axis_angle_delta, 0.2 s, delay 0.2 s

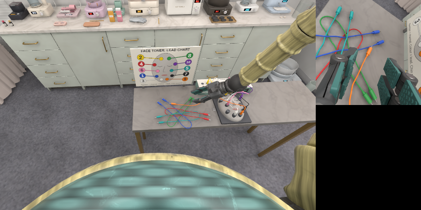R 687 -226 135, 18 73 -66, 95 5 31, 44. Base. Camera 124 -1 808, 60 0 -80, 0 -100 0

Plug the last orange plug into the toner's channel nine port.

position: 2.1 4.2 -2.9; rotation: 0.72 0.66 -0.22 17.1
base: 0.0 0.0 0.0
